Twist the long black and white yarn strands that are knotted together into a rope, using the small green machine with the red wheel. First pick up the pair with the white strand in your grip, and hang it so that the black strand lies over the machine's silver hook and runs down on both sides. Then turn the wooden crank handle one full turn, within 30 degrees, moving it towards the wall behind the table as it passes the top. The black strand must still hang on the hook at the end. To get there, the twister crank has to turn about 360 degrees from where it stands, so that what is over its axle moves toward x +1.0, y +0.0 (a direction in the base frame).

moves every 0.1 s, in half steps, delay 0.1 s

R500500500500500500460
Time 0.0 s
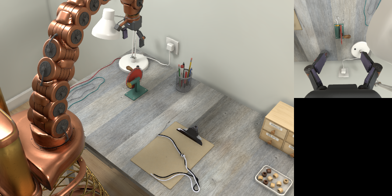C542 R481746621500600500426500567096e450661576

R506504490500506500460
R513510471500514500460
R524520446500528500460
R534530421500540500460
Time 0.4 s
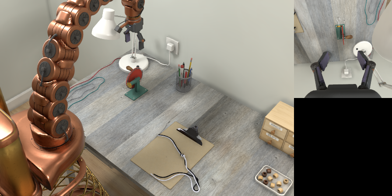C542 R484749615500600500434500575072e451660573

R546534404500550500468
R550538390500556500500
R554542388500558500500
R552544385498558501500
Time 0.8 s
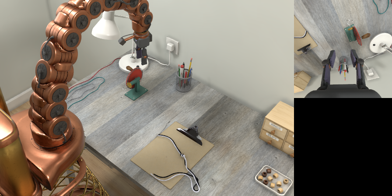C542 R493757593500600501467499595040e458660559

R555542386497560499500
R554542384497560499500
R555540386499560498500
R554542384499560498500
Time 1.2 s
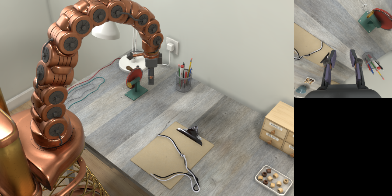C542 R505766569500600500511500599040e467663546

R552542385499560498500
R556542387499558498500
R555542386498558501500
R554542384497560499500
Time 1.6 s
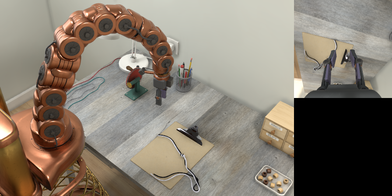C542 R515776544499600501552500586040e477668532

R554542384497560499500
R555544386499560498500
R555546386499558498500
R553546387497558499500
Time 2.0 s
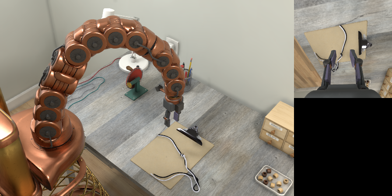C542 R526785520499600501583500556040e489675517

R551550392497554499500
R549558400499550498500
R541556415499542498500
R532550433497530499500
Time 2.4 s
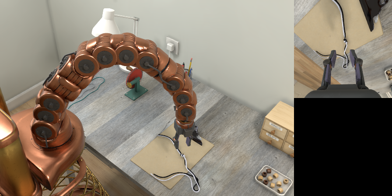C542 R535796498499600501598501522040e499686502

R523534457496520497500
R514520475499512498500
R508512489499506498500
hold
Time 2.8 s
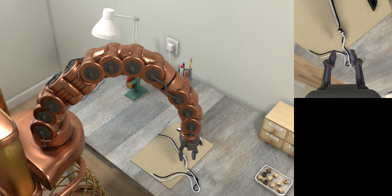C542 R539802491500600500599500511040e503691497

R500500500
hold
R500500500500500500482
R500514500
